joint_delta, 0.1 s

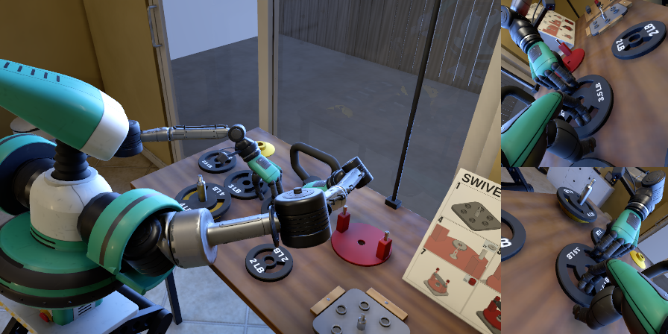R joints -53 124 47 71 153 -71 -95, 559 -322 21, -1 6 -100, 2 100 6, 27, tips 15 26 124, 24 68 125, 6 68 125, -10 41 66, -22 40 59. L joints 96 1 -83 58 103 -58 -40, 563 -177 20, 1 -5 -100, 0 100 -5, 27, tips 15 -26 124, 24 -68 125, 6 -68 125, -10 -40 66, -22 -39 59. Torso joints 147. Base. Camera -253 -705 803, 67 48 -56, 57 -82 -3

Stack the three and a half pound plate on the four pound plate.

R494501500500501505496499t500499500m500499500l501500499 L494500499499497503498499t500500500i500500500m500500500r500500500l500500500 B500500500
